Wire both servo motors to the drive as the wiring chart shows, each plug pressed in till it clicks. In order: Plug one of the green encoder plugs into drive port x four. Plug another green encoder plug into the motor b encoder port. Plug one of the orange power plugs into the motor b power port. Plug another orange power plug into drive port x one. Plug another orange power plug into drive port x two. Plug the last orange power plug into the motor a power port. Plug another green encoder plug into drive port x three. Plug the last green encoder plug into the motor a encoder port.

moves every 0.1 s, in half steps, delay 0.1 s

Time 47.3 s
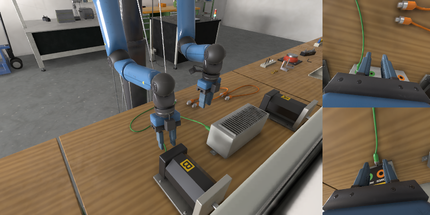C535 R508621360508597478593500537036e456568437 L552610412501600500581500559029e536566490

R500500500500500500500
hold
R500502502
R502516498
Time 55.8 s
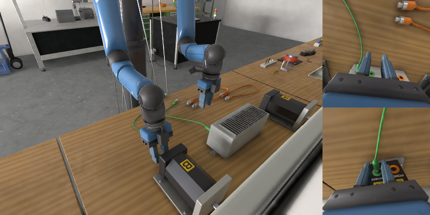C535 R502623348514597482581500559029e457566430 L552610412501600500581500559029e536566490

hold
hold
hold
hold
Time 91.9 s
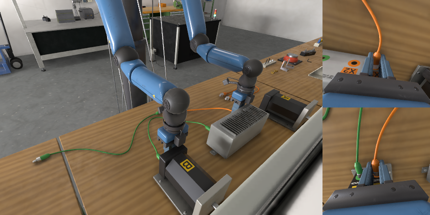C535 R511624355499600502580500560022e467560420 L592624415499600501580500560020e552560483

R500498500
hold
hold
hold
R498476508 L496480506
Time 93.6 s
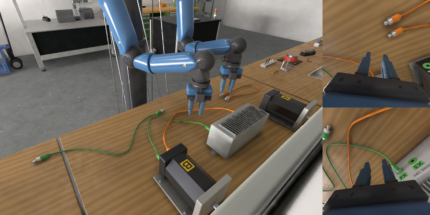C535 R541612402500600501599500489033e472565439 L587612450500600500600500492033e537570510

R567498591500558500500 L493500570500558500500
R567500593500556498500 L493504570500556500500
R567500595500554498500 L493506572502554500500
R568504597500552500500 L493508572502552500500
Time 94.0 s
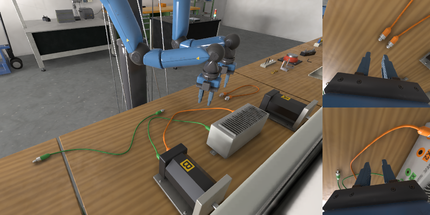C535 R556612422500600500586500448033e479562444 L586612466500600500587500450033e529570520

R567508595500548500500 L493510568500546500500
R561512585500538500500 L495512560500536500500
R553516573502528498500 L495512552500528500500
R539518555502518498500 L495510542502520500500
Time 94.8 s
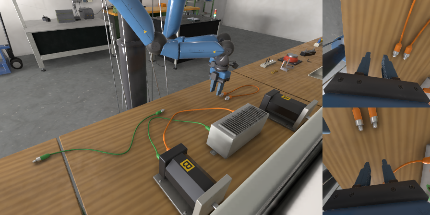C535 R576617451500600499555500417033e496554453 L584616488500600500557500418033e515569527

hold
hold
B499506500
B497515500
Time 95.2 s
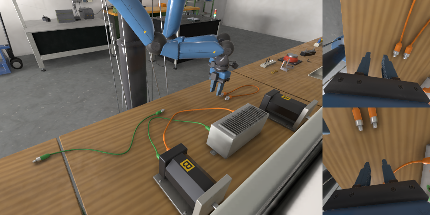C535 R576617451500600500555500417033e496554453 L584616488500600500557500418033e515569527

L502500502500500500500 B496526500
R506500506500500502500 B495534500
B494539500
R504500504 B493541501
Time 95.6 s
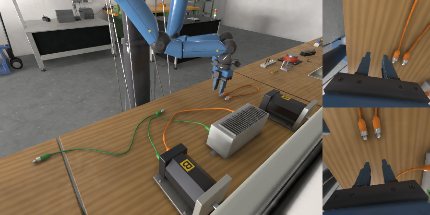C535 R582616458500600500555500417033e503554460 L590616494500600500557500418033e522569534

B493539501
B494535500
B495527500
B497518500
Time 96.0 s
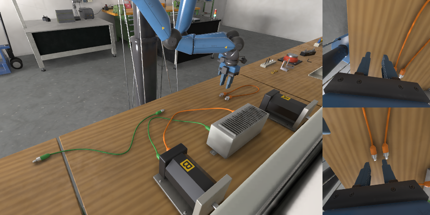C535 R596617472500600500555500417033e515554473 L603616508500600500557500418033e534569547

B499508500
hold
hold
hold
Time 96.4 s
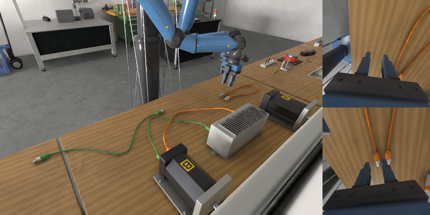C535 R599617475500600500555500417033e519554476 L607616511500600500557500418033e538569550

hold
R502500504
hold
hold
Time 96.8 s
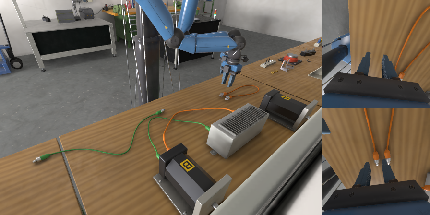C535 R598616475500600500555500417033e519554476 L606616511500600500557500418033e538569550

hold
hold
R498520498
R498544498500502500500
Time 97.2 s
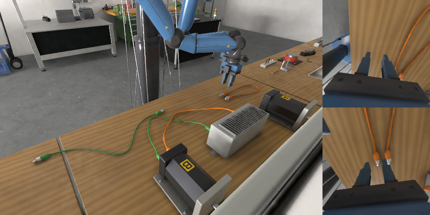C535 R599617475500600500555500417033e519554476 L606616511500600500557500418033e538569550

R496560500500504500500
R498564500
R498554498
R498538498
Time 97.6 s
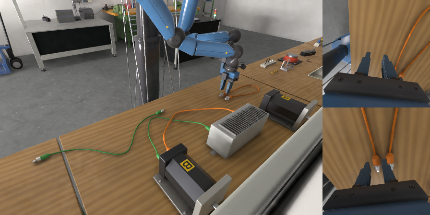C535 R598629474500600500554500416033e520553476 L606616511500600500557500418033e538569550

R500518500
hold
hold
R498500500500500500467
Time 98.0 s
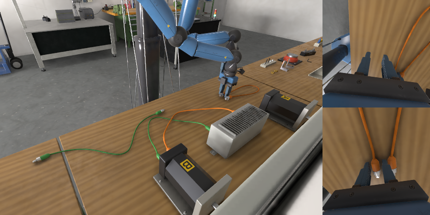C535 R598634474500600500554500416033e522551476 L606616511500600500557500418033e538569550

hold
R500500500
hold
hold
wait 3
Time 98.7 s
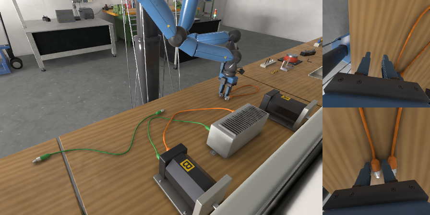C535 R598634474500600500554500416027e522551476 L606616511500600500557500418033e538569550

hold
hold
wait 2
R488476494500496500500
R474454486500488500500
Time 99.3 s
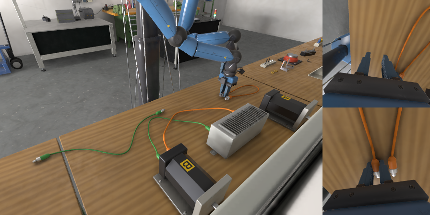C535 R598634474500600500554500416020e522551476 L606616511500600500557500418033e538569550

R452456475500464500500
R433470465500438500500 L498498496500500500503
R425484459500422500500 L498496474
R427494461500418502500 L495492448500500500506
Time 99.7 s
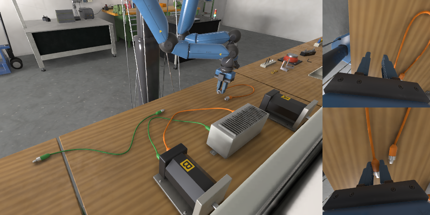C535 R589625469501600500574500433020e509560475 L606616511500600500557500418033e538569550

R429498463500424502500 L495488418
R435500465500434502500 L494488394500500500507
R448500471498452500500 L494496380
R462498479498470500500 L492506380
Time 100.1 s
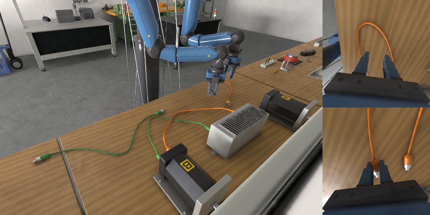C535 R573624461500600501599500484020e494566473 L605614494500600500557500418040e547570547

R478498488500486502500 L492520394
L495532414
R500500502500500500500 L497532440
L497524464
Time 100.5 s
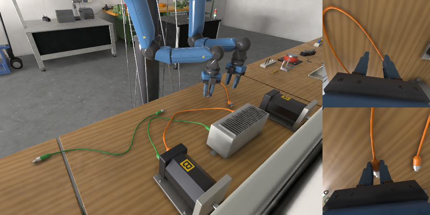C535 R568624458500600500600500498020e490567473 L604618471500600501557501418040e558570535

L498514484
hold
L500500500
hold
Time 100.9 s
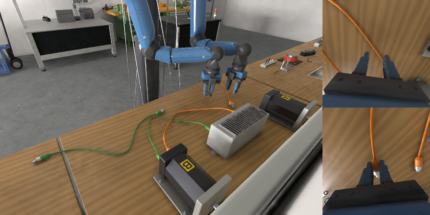C535 R568624458500600500600500497020e489567473 L603622466500600500557500418040e559570532

hold
hold
hold
hold
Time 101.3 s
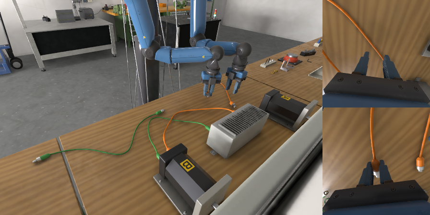C535 R568624458500600500600500497020e489567473 L603622465500600500557500418040e559570532

hold
hold
hold
hold
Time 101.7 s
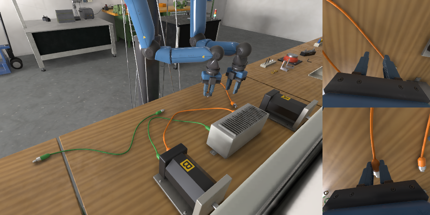C535 R568624458500600500600500497020e489567473 L603622466500600500557500418040e559570532

hold
hold
hold
hold
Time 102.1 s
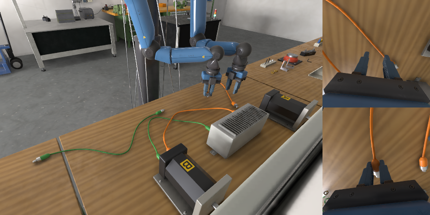C535 R568624458500600500600500497020e489567473 L603622466500600500557500418040e559570532

hold
hold
hold
hold
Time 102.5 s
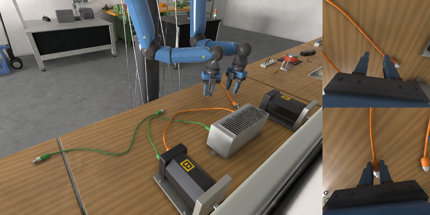C535 R568624458500600500600500497020e489567473 L603622466500600500557500418040e559570532

hold
hold
hold
hold
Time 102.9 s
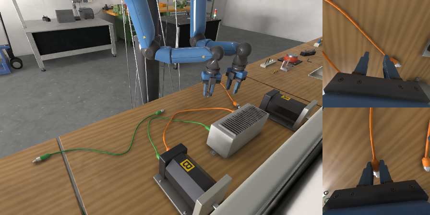C535 R568624458500600500600500497020e489567473 L603622466500600500557500418040e559570532

hold
hold
hold
hold
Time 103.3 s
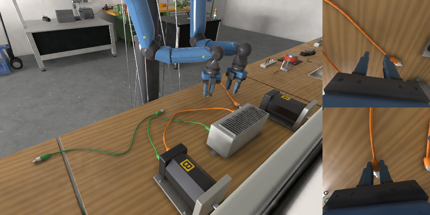C535 R568624458500600500600500497020e489567473 L603622466500600500557500418040e559570532

R486500496 L502490488500482500500
R474500492 L504480476500462500500
R478500494 L505476466500440500500
L507478460500420498500
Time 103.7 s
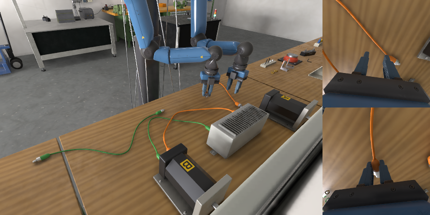C535 R565624457500600500600500497020e487568473 L604620463500600500568500427040e561569530

L507484460500412500500
L507492460500412500500
L507506462500418500500
L507518466500430500500
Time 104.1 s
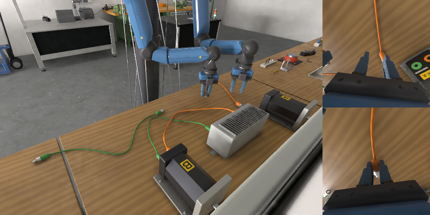C535 R564624457500600500600500497020e486568473 L606616454500600501598500481040e565568522

L506524474500450500500
L502522482498472500500
L500514492498488500500
L500504498
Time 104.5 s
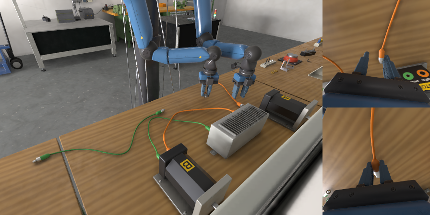C535 R564624457500600500600500497020e486568473 L607621448500600501598500520040e567566517

hold
L500498500500500500500
hold
L500500500
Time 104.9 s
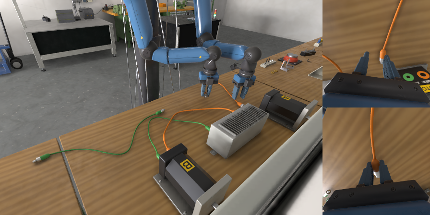C535 R564624457500600500600500497020e486568473 L607622448500600500597500522040e567566517

hold
hold
hold
hold
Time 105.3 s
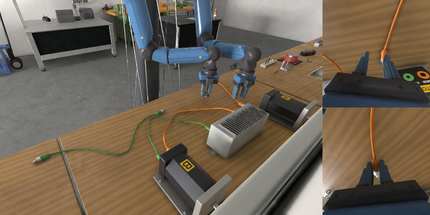C535 R564624457500600500600500497020e486568473 L607622448500600500597500522040e567566517

hold
hold
hold
hold
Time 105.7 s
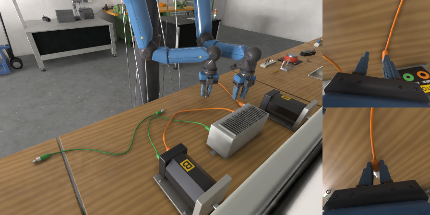C535 R564624457500600500600500497020e486568473 L607622448500600500597500522040e567566517

hold
hold
hold
hold
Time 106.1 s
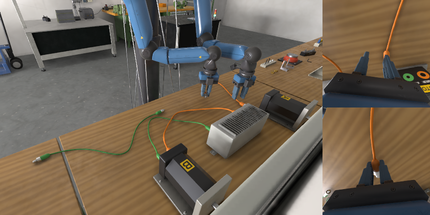C535 R564624457500600500600500497020e486568473 L607622448500600500597500522040e567566517

hold
hold
hold
L504500500500500500514
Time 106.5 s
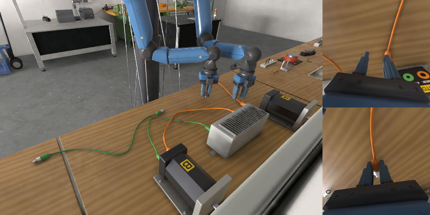C535 R564624457500600500600500497020e486568473 L607622448500600500597500522040e567566517

L526500502
L544500501500498500500
L534508501500488500500
L518518500500476500500
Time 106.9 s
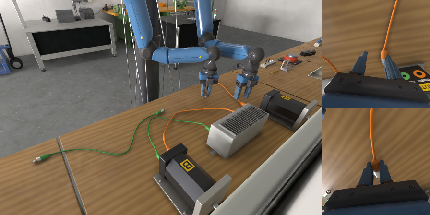C535 R564624457500600500600500497020e486568473 L612622448500600500597500523054e569565515

L530530502500468498500
L550538501500468498500
L540542501498480500500
L518542502
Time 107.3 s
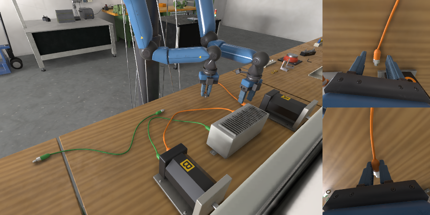C535 R564624457500600500600500497020e486568473 L619628448500600501590500543054e573563513

L504526502500498500500
hold
hold
L498500500500500498460
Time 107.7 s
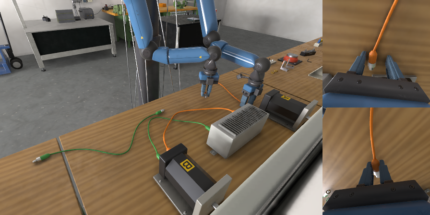C535 R564624457500600500600500497020e486568473 L622634448500600500589500546054e575563512

L500500500500500498460
L500500500500500500460
hold
L500500500500500500460
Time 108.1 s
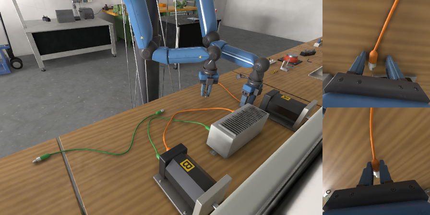C535 R564624457500600500600500497020e486568473 L622634448500600500589500546052e575563512

L500498500500502500463
hold
L500500500500500500500
hold
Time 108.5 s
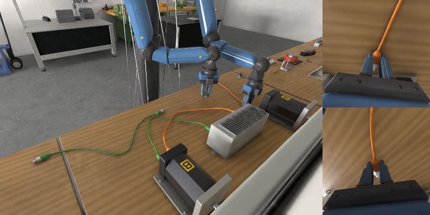C535 R564624457500600500600500497020e486568473 L622634448500600500589500545020e575563512

hold
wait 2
R504480488 L502480502
R508460472500496500500 L506460504
R515460442500484500500 L514452508500496500500
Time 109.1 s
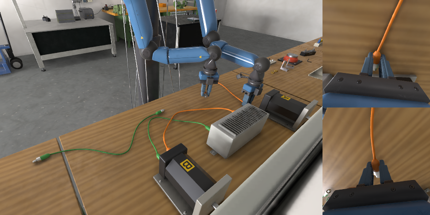C535 R565623456500600500600500497020e487568473 L622632448500600500589500546020e575563512

R521470416500470500500 L520448514500492500500
R524484402500458502500 L528442520502490502500
R526498398500448500500 L536446523502486502500
R526506400500446500500 L546476523502486502500
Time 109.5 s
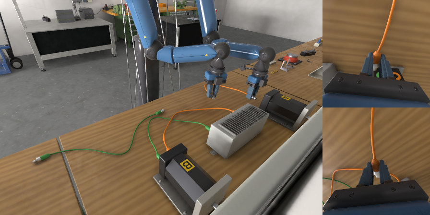C535 R569616440500600501598500518020e495565467 L626621452500600500587500550020e576563513

R526510402500448500500 L550510523502488500500
R525520414498458500500 L546524519502490500500
R525528428498470500500 L540522513
R519526448498484500500 L530520506500498500500
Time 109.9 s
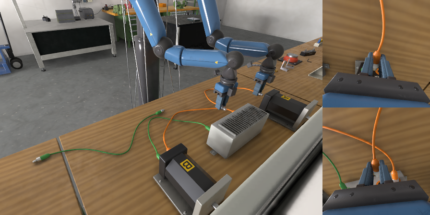C535 R575619419499600501585500553020e505559456 L637620456499600501581500558020e581561513

R513520466 L522518500
R506512486 L510510498
R502502498500500498500 L502502500500500498500
hold
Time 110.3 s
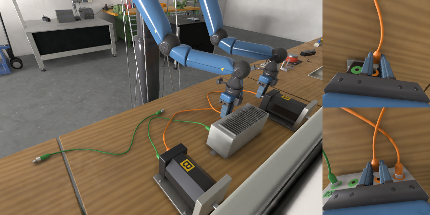C535 R578624410499600501581501559020e511554451 L641624457498600502581500559020e585559511

hold
hold
hold
R502502498 L502498494
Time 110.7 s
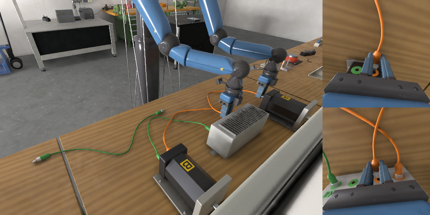C535 R578624410500600501581500559020e510554451 L641624457499600502581500559020e584559511

R506502496 L504498490
R508500492 L506498490500500502500
R508498490 L508500490
R510498486 L512498486500500500500
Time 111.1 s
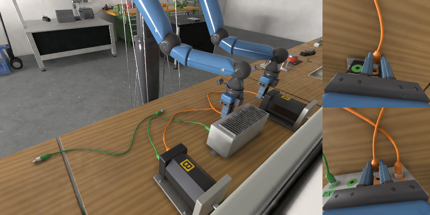C535 R579624409499600501581500559020e512553450 L642624455499600502581500559020e586558510

R512500484 L512498484
R516500476 L518498478
R522500472 L522498470
R520500472 L522498472
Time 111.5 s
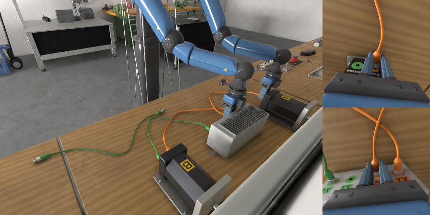C535 R581624407499600502581500559020e515549447 L644624453498600503581500559020e589555506

R520500474 L522498472
R512500484 L514498484
R504500496 L504498496
R500500502 L500500500
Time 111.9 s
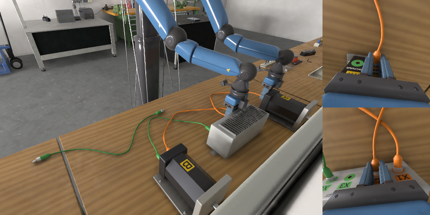C535 R582624406498600502581500559020e517547446 L645624452497600503581500559020e591554505

R496500506 L498500504
hold
R496500504 L498500502
hold
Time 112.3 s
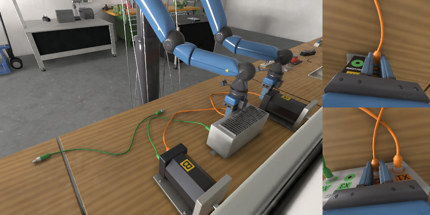C535 R582624406500600501581500559020e515550447 L645624452498600502581500559020e589556506

hold
hold
R498500502 L498498500
R498500500500500502513 L500498498500500500513
hold
